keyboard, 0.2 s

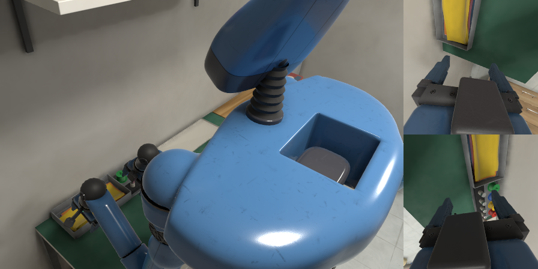R -208 940 903, -32 91 25, -73 -40 56, 94. L -349 940 720, -32 92 24, 72 40 -56, 94. Base. Camera 1113, 4 60 80, 100 -7 0

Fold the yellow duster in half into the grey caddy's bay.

esc
